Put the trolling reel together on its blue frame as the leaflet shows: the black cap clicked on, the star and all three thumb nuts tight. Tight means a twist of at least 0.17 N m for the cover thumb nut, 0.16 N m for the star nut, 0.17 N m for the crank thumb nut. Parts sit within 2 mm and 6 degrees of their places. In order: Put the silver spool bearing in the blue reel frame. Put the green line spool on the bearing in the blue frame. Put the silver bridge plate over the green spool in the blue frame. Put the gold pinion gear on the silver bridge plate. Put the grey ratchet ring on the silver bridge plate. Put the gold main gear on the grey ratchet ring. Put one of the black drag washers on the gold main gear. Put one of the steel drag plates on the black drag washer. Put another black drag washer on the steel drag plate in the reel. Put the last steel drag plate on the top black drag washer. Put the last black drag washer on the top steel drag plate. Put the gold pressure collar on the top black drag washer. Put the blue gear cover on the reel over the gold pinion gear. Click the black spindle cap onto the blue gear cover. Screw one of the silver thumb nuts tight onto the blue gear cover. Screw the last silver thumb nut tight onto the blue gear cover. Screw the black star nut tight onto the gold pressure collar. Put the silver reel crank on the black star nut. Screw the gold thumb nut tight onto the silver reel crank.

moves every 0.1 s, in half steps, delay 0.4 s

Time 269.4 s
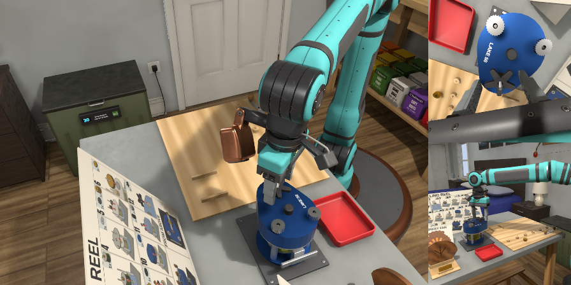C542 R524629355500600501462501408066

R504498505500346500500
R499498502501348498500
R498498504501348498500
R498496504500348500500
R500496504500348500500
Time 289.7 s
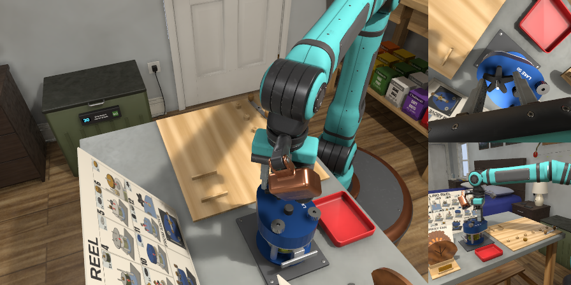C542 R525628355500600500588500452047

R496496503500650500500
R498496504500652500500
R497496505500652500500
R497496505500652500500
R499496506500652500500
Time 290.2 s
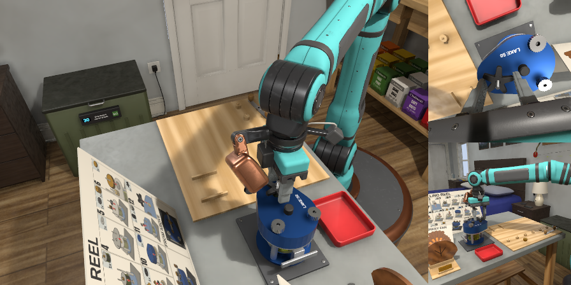C542 R524628355500600500504500400047

R499496506500652500500
R499496506500652500500
R501496507500652500500
R501496507500644500500
R502494505500604500500
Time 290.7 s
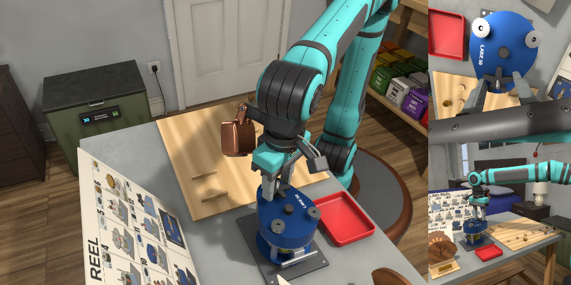C542 R523629355500600500416500446047

R502494505500560500500
hold
hold
hold
hold
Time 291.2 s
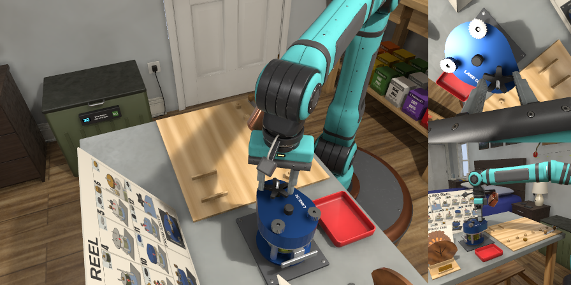C542 R523629355500600500404500527047

R501494503500500500519
hold
hold
hold
R502500501500492500500
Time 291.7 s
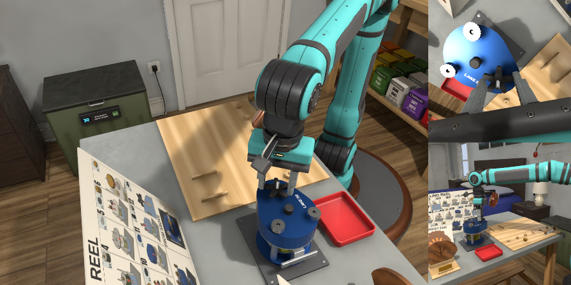C542 R523629355500600500405500531048

R501498503500454500500
R503498504500408500500
R501498503500372500500
R502498501500356500500
R502498501500350500500
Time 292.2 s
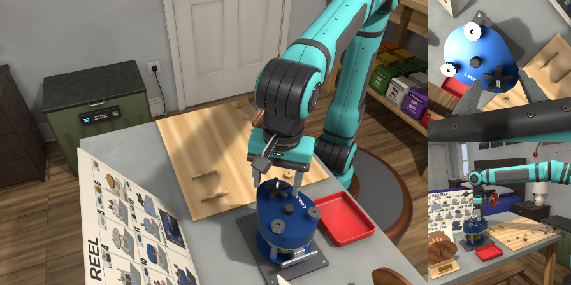C542 R523628355500600500403500525066

R502496501499348502500
R502496501499348502500
R502496501497348501500
R502498501500348500500
R501498503500348500500
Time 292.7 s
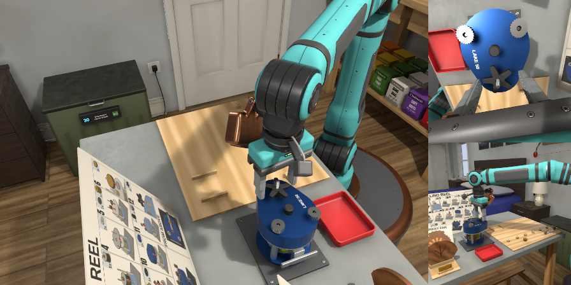C542 R523628355500600501422501437066

R501498503500346500500
R501496503498346499500
R502496501498346499500
R502498501498348499500
R502498501500348500500
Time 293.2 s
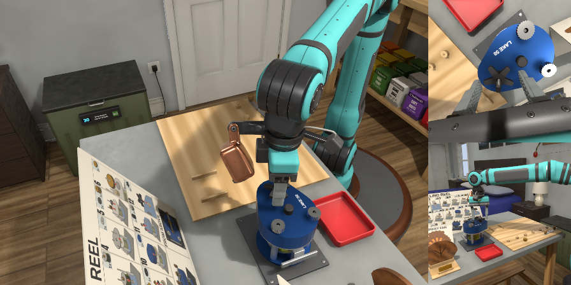C542 R523628355500600501515501401066

R501498503500348500500
R501496503500348500500
R501496503500348500500
R504496502498348499500
R502498501500346500500
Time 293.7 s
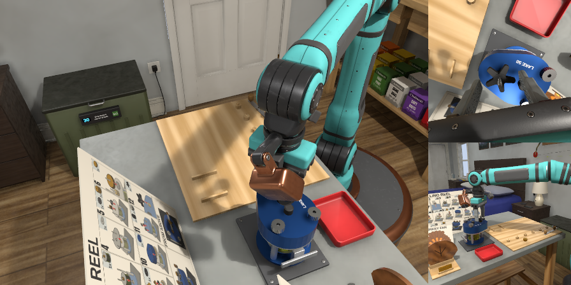C542 R523628355500600500593500464066

R502498501500354500500
R502498501500394500500
R501498503501438498500
hold
hold
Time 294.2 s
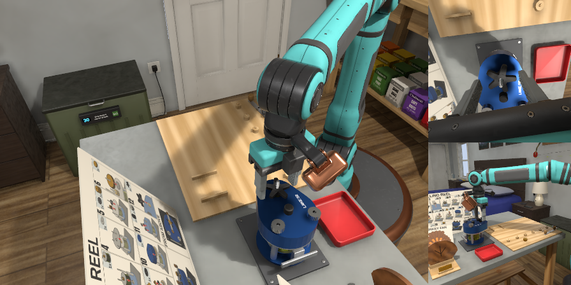C542 R523628355500600500578501562066

hold
hold
R502496501499502502472
hold
hold
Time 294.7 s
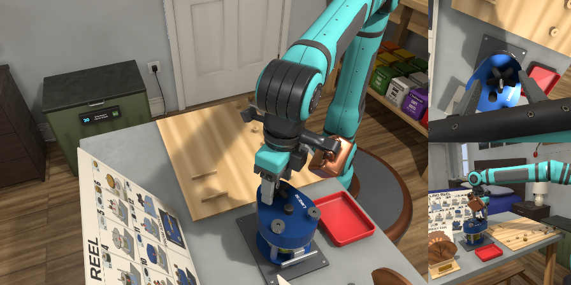C542 R523628355500600500559500581066

R501498503500500500500
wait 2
R501498503500508500500
R501498503500546500500
R500498504500590500500
R502498505500624500500
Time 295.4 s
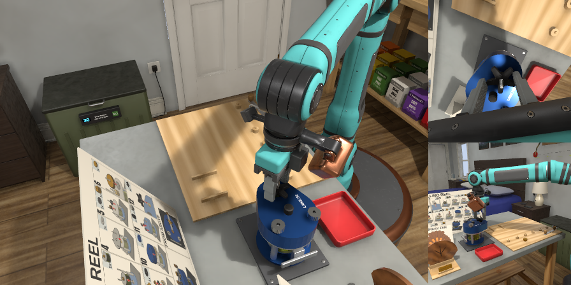C542 R523628355500600500559500581047

R502496505500640500500
R502496505500646500500
R502496505500648500500
R503496506500650500500
R503496506499650502500
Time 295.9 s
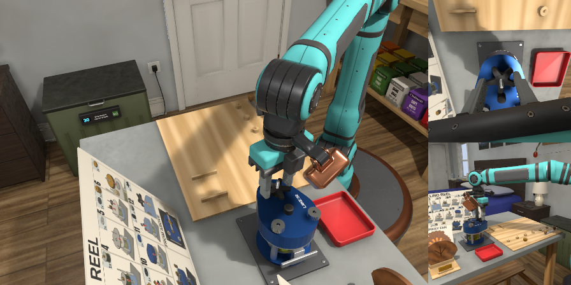C542 R523628355500600500596500527047

R504496505499650502500
R504496505500650500500
R504496505500650500500
R505496503500642500500
R504496502500604500500
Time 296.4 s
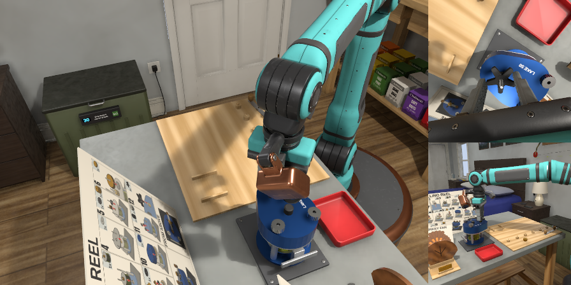C542 R523628356500600500580500440047

R504496502500562500500
hold
hold
hold
hold
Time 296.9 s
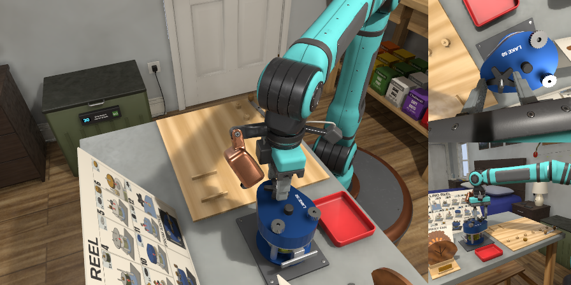C542 R524628356500600500510500400047

R501496503500506500514
R501496503500506500512
hold
hold
hold
hold
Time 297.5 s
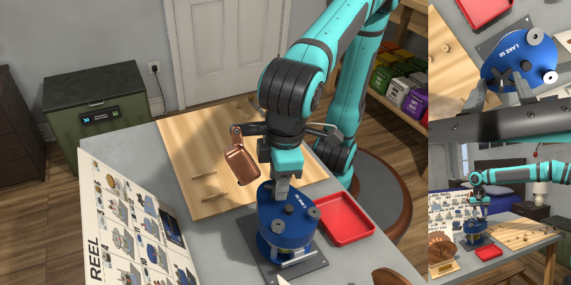C542 R524628356500600500507500400061

R501470507499496502500
R500444521499490502473
R502440558499472502500
R504456600500454500500
R507476638500438500500
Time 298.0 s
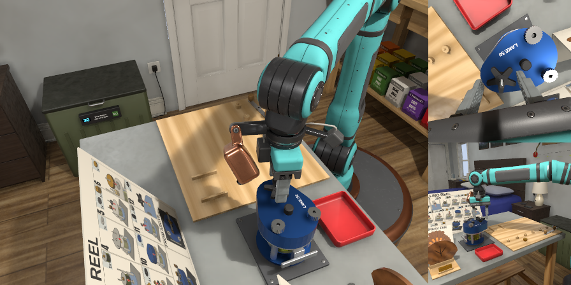C542 R524628356500600500505500400059

R507488659500428500500
R507496670500422500500
R507500675500420500500
R507504675502420501500
R507506675502420501500
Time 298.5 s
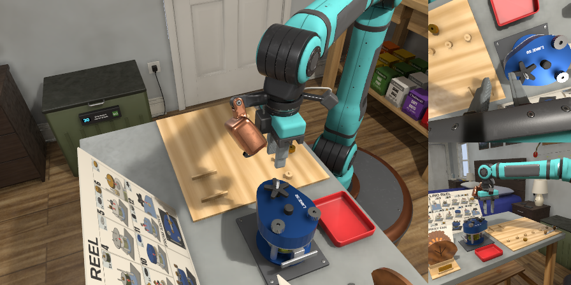C542 R524620375500600500535500406032

R507510675502420501500
R507514675502418501500
R508520673502420501500
R508524669502422501500
R508532661502424501500
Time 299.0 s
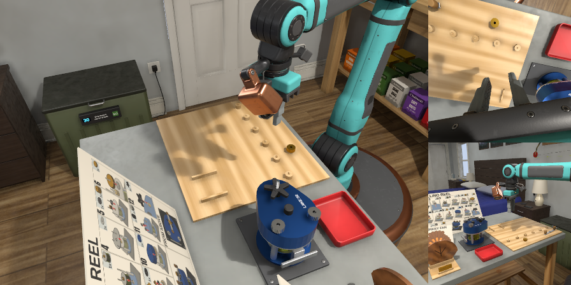C542 R525621409500600499579499438032

R507538654502426501500
R508548648502426501500
R505562644504426502500
R505578633504428502500
R504592614504432500500
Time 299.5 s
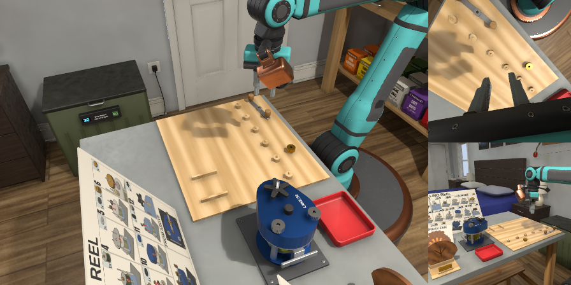C542 R526626441500600498599500487032

R505598587504442500500
R502596558503456499500
R502576533502474501500
R500548516502486501500
hold
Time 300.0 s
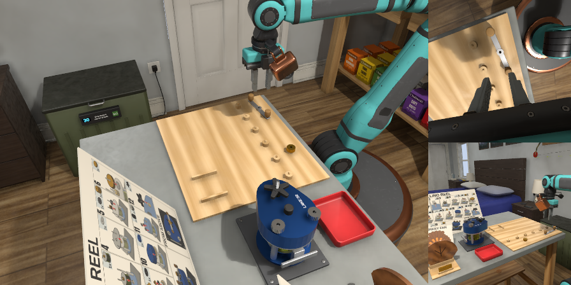C542 R526641466500600499594500534032

hold
hold
hold
hold
hold
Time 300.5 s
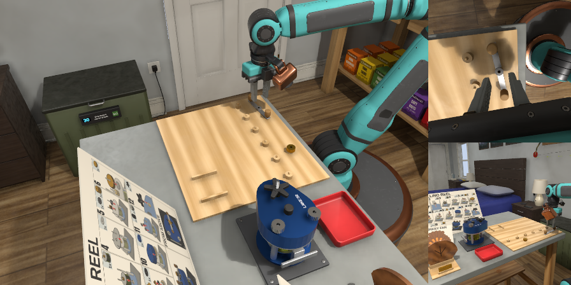C542 R526651470500600499589500546032

R500498500
R501498498
hold
hold
R500500500
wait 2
R500516500
R500532500501502498500
R500544500
R500548500
R500542500
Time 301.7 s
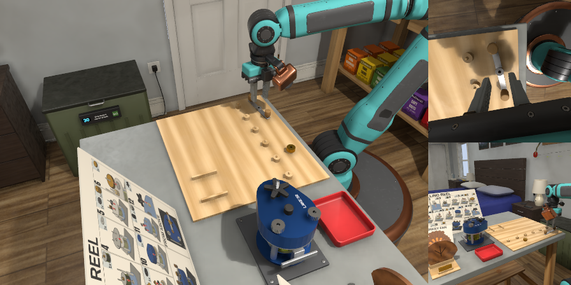C542 R526651469500600500589500546032

R502532501
R502520501
hold
hold
hold
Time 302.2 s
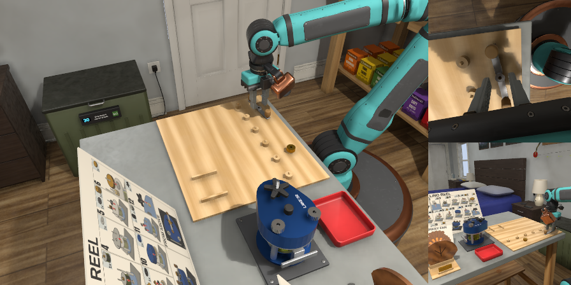C542 R526660469501600500589499545032

hold
R500498500500500500478
hold
hold
hold
hold
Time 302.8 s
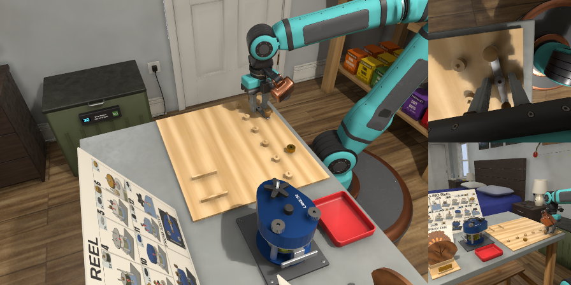C542 R526662469501600500589499545032

hold
R502482501
R502466501
R502446501
R502438501
R500452500
R500470500
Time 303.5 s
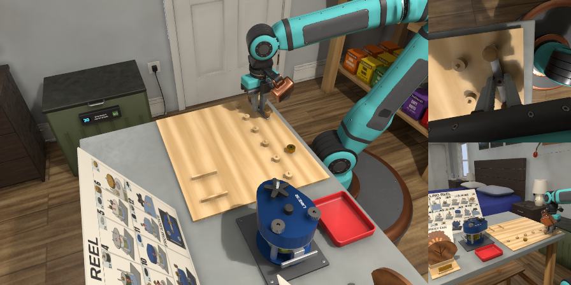C542 R526661469501600500589499545017

hold
hold
hold
hold
R500470496
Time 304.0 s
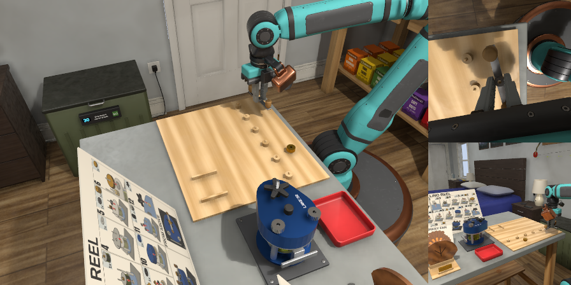C542 R526652469501600500589499545017

R500442487500502500500
R500414466
R500402441500504500500
R499402410
R498410387499504502500
R496424370497504501500
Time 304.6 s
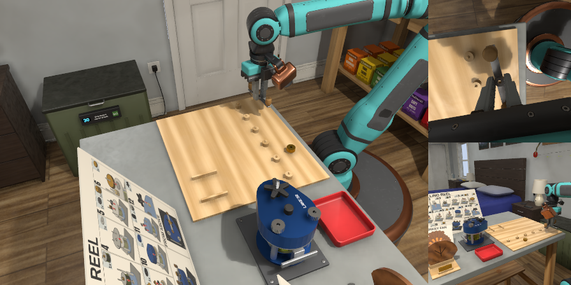C542 R526647468501600500590499544017

R496438361
R496450352498504499500
R498460344498504499500
R498466337498504499500
R498472333496504498500
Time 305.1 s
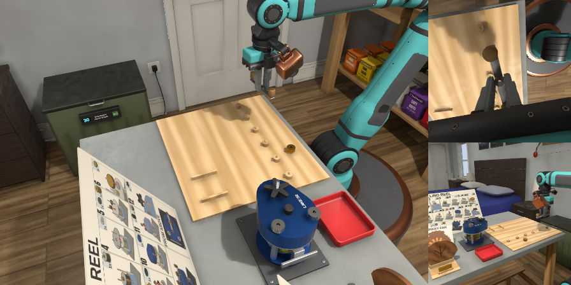C542 R525628446500600501591500542017

R496478332496504500500
R497484330496504500500
R499488331497504501500
R499490331498504499500
R499492331498504499500
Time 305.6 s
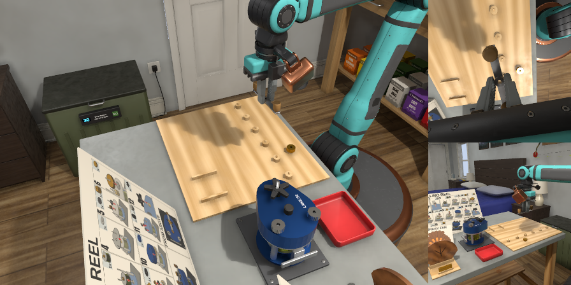C542 R525622419500600501592499540017

R498494333498504499500
R499498340498504499500
R498500353497504501500
R498500371
R497500393
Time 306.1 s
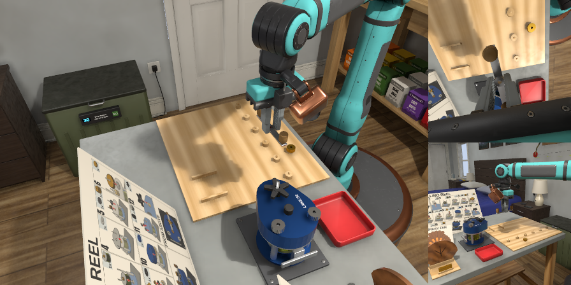C542 R524619386500600501593500537017

R499500427
R500500459
R501498485498500499500
hold
hold
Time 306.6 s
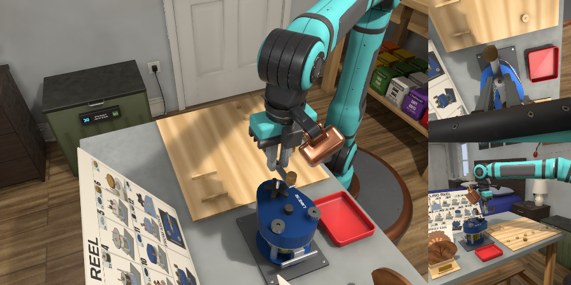C542 R524620359500600500594500535017

hold
hold
R501496503
hold
R502496505
hold
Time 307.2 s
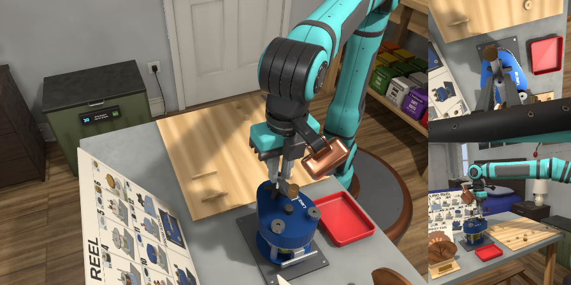C542 R524620355500600500594500535017

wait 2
R502502501500502500500
R502508501
R502514501
R501516503
R501512503
R501506503500500500500
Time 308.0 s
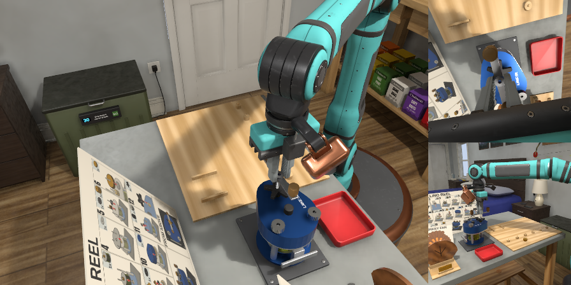C542 R524620355500600500594500535017

hold
hold
R501498503
hold
R501498503
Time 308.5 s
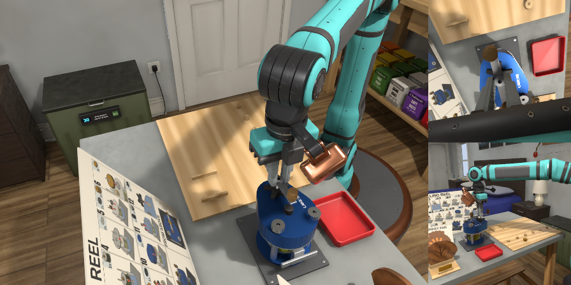C542 R524623355501600500594500534017

R501506503
R501514503
R501518503
R501518503
R501512503
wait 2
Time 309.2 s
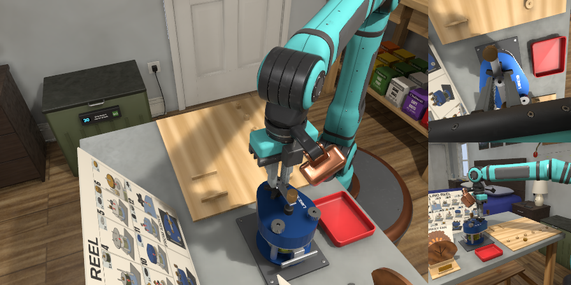C542 R524624355501600500594499534017

hold
hold
R503498504500500500514
R503498504500500500510
hold
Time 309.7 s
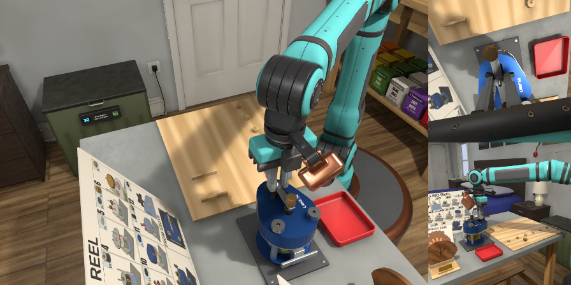C542 R524627355501600500594499534017

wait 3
R502468505
R506440515500498500500
R515432547500484500500
R530444587500470500511
R542466623500454500500
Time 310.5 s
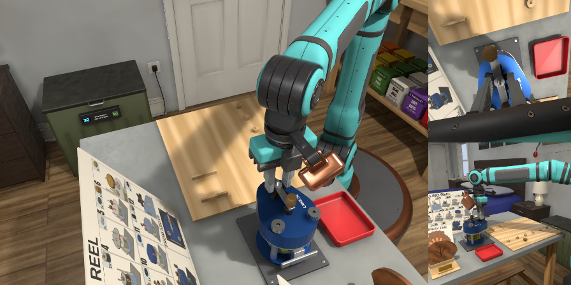C542 R524627356501600500594499534027

R551484649500446500500
R556502660500442500500
R557516663500440500500
R556534660500440500500
R553550657500440500500
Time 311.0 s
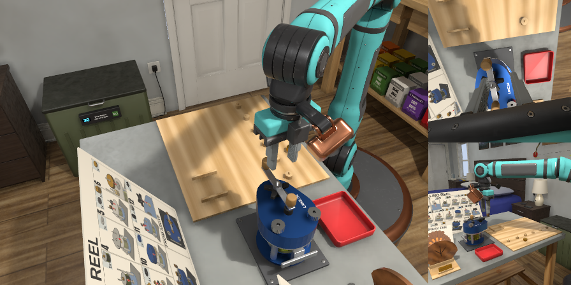C542 R528617369501600500587500549038

R550574646502440501500
R545594630502440501500
R537612602502444501500
R527620576502450501500
R518612546502460501500
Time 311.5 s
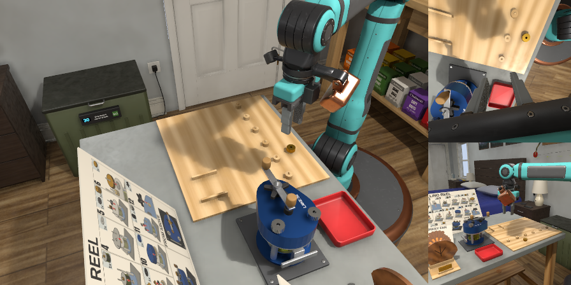C542 R538622400501600499560500580038

R511596526502472501500
R505564512500482500500
R503534506500492500500
hold
R502502501
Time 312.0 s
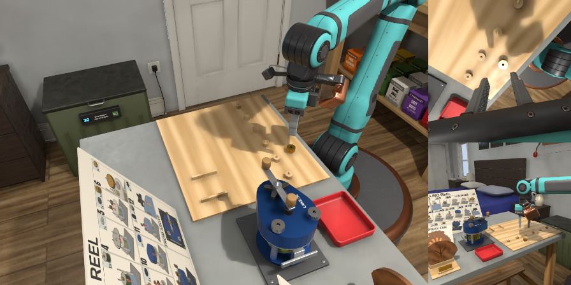C542 R544646418500600500527500596038

hold
hold
hold
hold
R501500498
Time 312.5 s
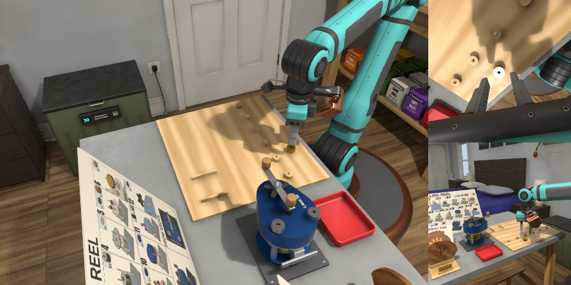C542 R544650418500600500524500597038

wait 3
R501524498
R500548500
R500560500
R500554500
R500536500
hold
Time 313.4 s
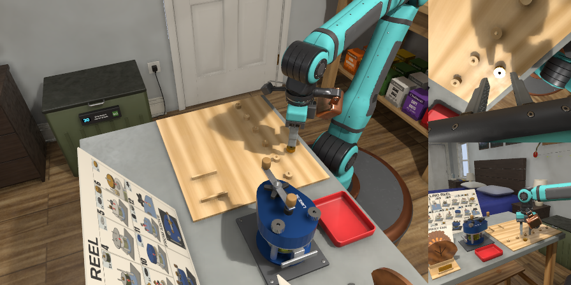C542 R544653418500600500524500597038

hold
hold
hold
R502498501500500500477
hold
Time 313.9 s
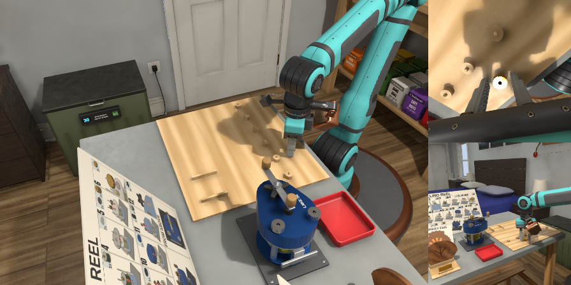C542 R544661418500600500524500597038

hold
hold
hold
hold
R503482499500500500490
R503464499
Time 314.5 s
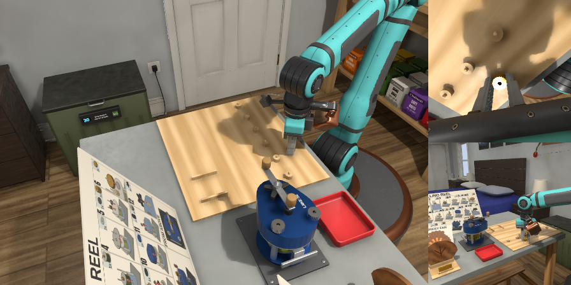C542 R544661418500600500524500597023

R502446501
R500438500
R500452500
R500470500
hold
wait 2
